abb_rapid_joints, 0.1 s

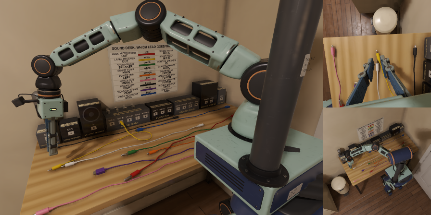R joints -31 60 41 67 -32 57 -33, 408 541 91, -4 17 -98, 98 22 0, 22. Torso joints 316. Base. Camera -237 444 437, 82 -43 -36, -47 -88 -2
MoveAbsJ [-30.7,60.2,40.9,67.2,-32.2,57.1,-33.4], vmax, fine, tool0;
g_MoveTo 21.9;
Set_torso [315.9];
Set_base [0.0,0.0,0.0];

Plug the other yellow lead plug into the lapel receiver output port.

MoveAbsJ [-31.2,60.8,41.2,66.0,-32.4,57.9,-34.8], vmax, fine, tool0;
Set_base [0.1,0.0,0.0];
